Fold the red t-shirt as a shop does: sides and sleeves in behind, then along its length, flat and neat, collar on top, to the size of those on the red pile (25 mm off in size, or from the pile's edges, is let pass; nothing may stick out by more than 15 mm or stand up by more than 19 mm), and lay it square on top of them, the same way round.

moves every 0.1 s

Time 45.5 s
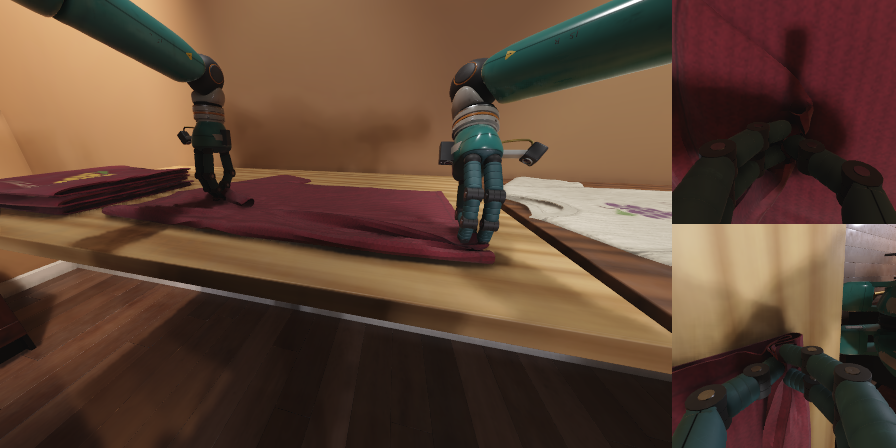C522 R544530314485581443479441422000t500492645i512504646m488506647e585472281 L430531376498600491525509596000t500508645i512498646m488495646e413455311 E515522

R501500502504500499500t500511493i500494495m500492495 L501501505501500500500t500488493i500505495m500506495
R501499504505500499500t500492499i500512499m500510499 L502501506t500508499i500487500m500489500
R501499505506500499500t500483501i500520500m500518500 L502501507502500500500t500517500i500480500m500481500
R501499506506500498500t500480502i500521501m500520501 L503501508t500520501i500477501m500480501
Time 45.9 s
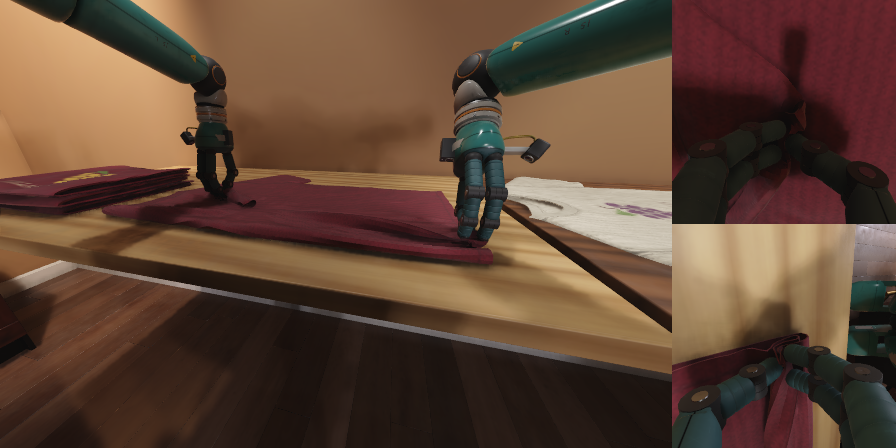C522 R544530316486585449478447418008t500487644i512512645m488512646e588470280 L431532378498600493525507596007t500513644i512490645m488488646e415456312 E515522

R502499506507500498500t500486501i500515501 L503500509502500499500i500484501m500486501
R502499507508500498500t500495500i500506500m500506500 L503500509t500505501i500493501m500494501
R502499508509500498500i500501500m500501500 L503500509502500500500m500499500
R502500509509500497500i500499500 L504500510503500500500
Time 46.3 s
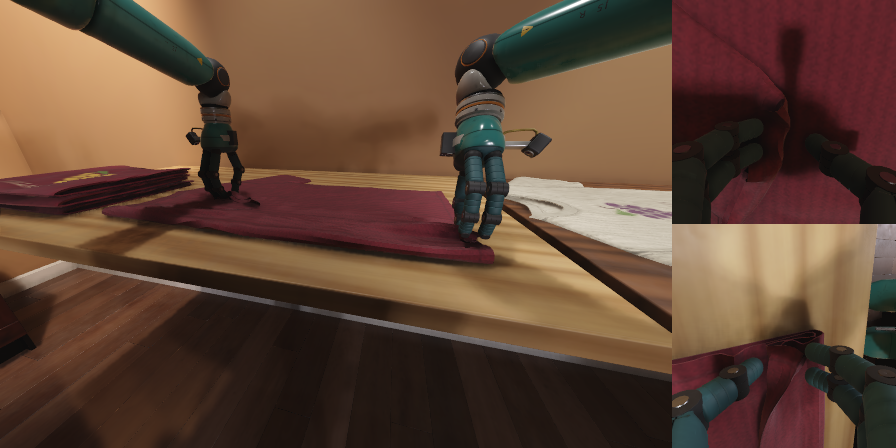C522 R545530319489591460477458412034t500474645i512525646m488525647e590468279 L432532382499600496525505597035t500526645i512475647m488474647e419458313 E515522

R503500510509500497500 L504499511503500499500i500501500
R503500510509500498500 L504499511503500499500
R503500511509500498500 L504498510504500499500
R503500512508500497500 L504497509504500499500
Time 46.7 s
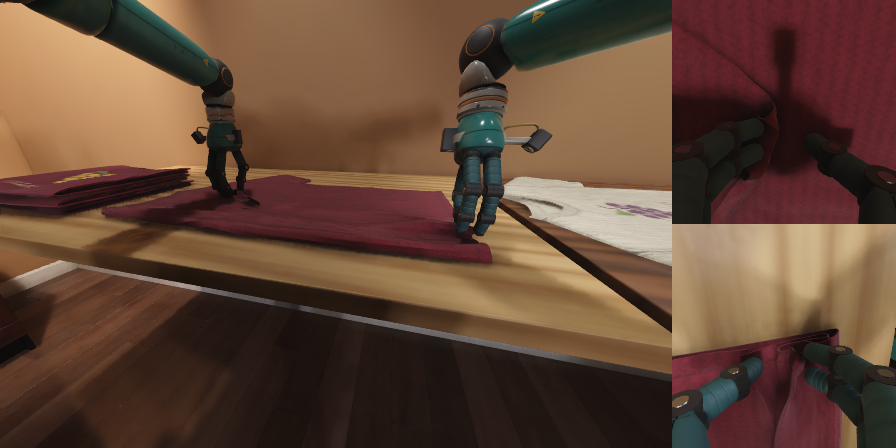C522 R546530324492596472476471407034t500474645i512525646m488525647e592466278 L434531387500600501525499597034t500526646i512475647m488475647e421460314 E515522

R503499512508500497500 L503496508504500499500
R503499512508500498500 L502495507503500499500
R504498512508500498500 L502493506503500499500
R504495512507500498500 L502493504
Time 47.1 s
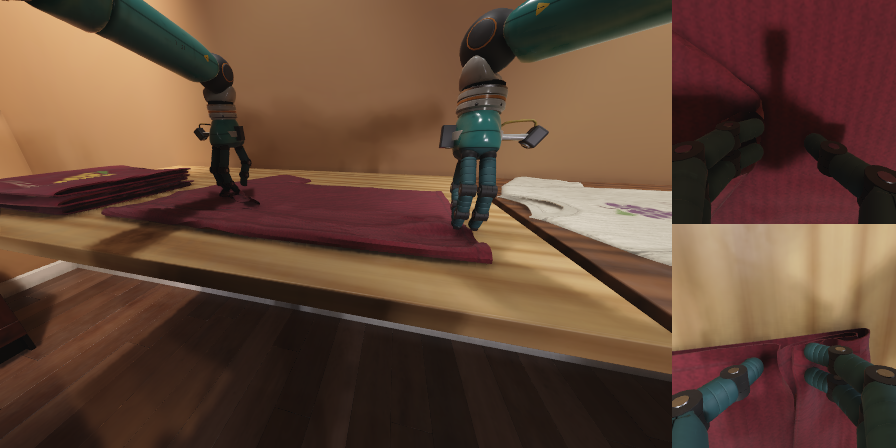C522 R548530330496599484475484405034t500474645i512525646m488525647e593464278 L435529390502600506525494597034t500526646i512475647m488475647e422459314 E515522

R503491512506500499500 L501492503502500500500
R503489511506500499500 L501493503502500500500
R503490509505500499500 L500493502
R501494505 L500496501501500499500
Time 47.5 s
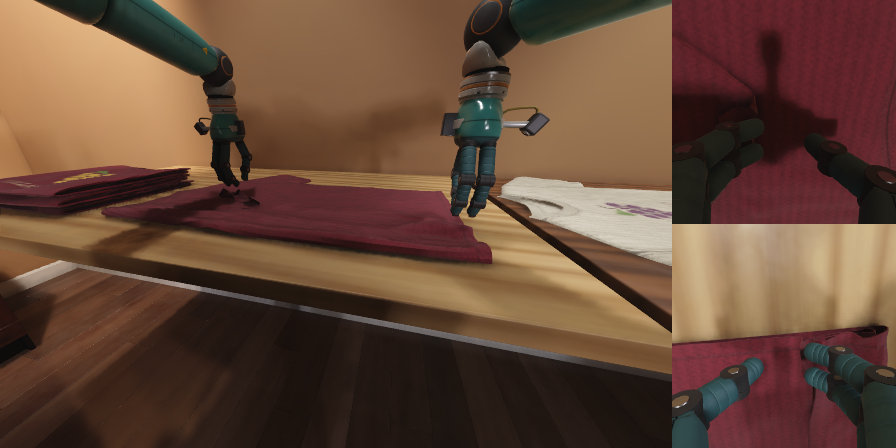C522 R549526335498600493475492404034t500474645i512525646m488525647e593461278 L436526391502600508525492596034t500526646i512475647m488475647e422457314 E515522

hold
hold
hold
hold
L500500499 B501500500
